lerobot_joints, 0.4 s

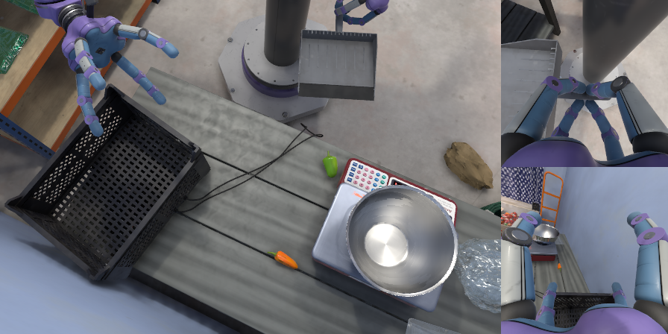R joints 1 24 87 127 -63 42, 641 -218 488, 61 79 -7, 71 -58 -40, 195, tips 0 -110 179, 109 0 179, 0 109 179, -109 0 179. L joints -46 11 80 88 -55 22, 33 179 57, 12 -63 -77, -56 -68 47, 20, tips 0 17 173, 15 6 173, -9 -23 176, -24 -8 175. Camera 958 97 1239, -28 -7 -96, -23 97 -1
{"right_j1.pos": 1.5, "right_j2.pos": 23.6, "right_j3.pos": 87.0, "right_j4.pos": 126.6, "right_j5.pos": -62.9, "right_j6.pos": 41.9, "right_grip.pos": 100, "right_thumb_x.pos": 0.0, "right_thumb_y.pos": -109.6, "right_thumb_z.pos": 178.9, "right_index_x.pos": 109.4, "right_index_y.pos": 0.0, "right_index_z.pos": 179.0, "right_middle_x.pos": 0.0, "right_middle_y.pos": 109.4, "right_middle_z.pos": 179.0, "right_ring_x.pos": -109.4, "right_ring_y.pos": 0.0, "right_ring_z.pos": 179.0, "left_j1.pos": -45.8, "left_j2.pos": 10.8, "left_j3.pos": 80.3, "left_j4.pos": 87.6, "left_j5.pos": -54.8, "left_j6.pos": 22.0, "left_grip.pos": 10, "left_thumb_x.pos": 0.0, "left_thumb_y.pos": 16.5, "left_thumb_z.pos": 172.5, "left_index_x.pos": 15.3, "left_index_y.pos": 5.9, "left_index_z.pos": 173.1, "left_middle_x.pos": -8.9, "left_middle_y.pos": -22.9, "left_middle_z.pos": 176.5, "left_ring_x.pos": -24.0, "left_ring_y.pos": -8.3, "left_ring_z.pos": 174.9}

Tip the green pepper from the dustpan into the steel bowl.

{"right_j1.pos": 1.5, "right_j2.pos": 23.6, "right_j3.pos": 86.9, "right_j4.pos": 126.6, "right_j5.pos": -62.9, "right_j6.pos": 41.9, "right_grip.pos": 100, "right_thumb_x.pos": 0.0, "right_thumb_y.pos": -109.6, "right_thumb_z.pos": 178.9, "right_index_x.pos": 109.3, "right_index_y.pos": 0.0, "right_index_z.pos": 179.0, "right_middle_x.pos": 0.0, "right_middle_y.pos": 109.3, "right_middle_z.pos": 179.0, "right_ring_x.pos": -109.3, "right_ring_y.pos": 0.0, "right_ring_z.pos": 179.0, "left_j1.pos": -49.3, "left_j2.pos": 5.8, "left_j3.pos": 87.8, "left_j4.pos": 84.3, "left_j5.pos": -46.8, "left_j6.pos": 27.3, "left_grip.pos": 3, "left_thumb_x.pos": 0.0, "left_thumb_y.pos": 3.8, "left_thumb_z.pos": 165.2, "left_index_x.pos": -3.8, "left_index_y.pos": 0.0, "left_index_z.pos": 159.3, "left_middle_x.pos": -0.2, "left_middle_y.pos": 7.0, "left_middle_z.pos": 156.9, "left_ring_x.pos": 2.5, "left_ring_y.pos": 0.0, "left_ring_z.pos": 158.6}
